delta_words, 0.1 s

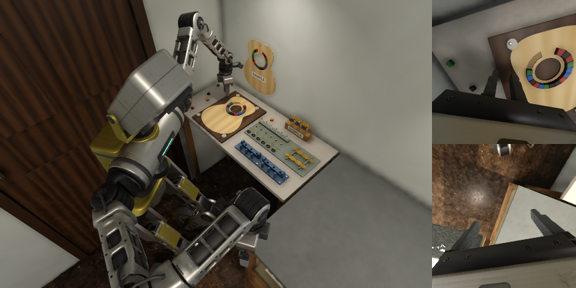R 37 728 265, 0 100 0, 31 0 95, 110. L -12 902 1139, -1 100 0, 22 1 -98, 25. Base. Camera 950, -6 76 65, 100 8 0

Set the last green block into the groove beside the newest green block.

R right 0 L left 23 down 1 away 53 cw 18 tipleft 1 B500500500
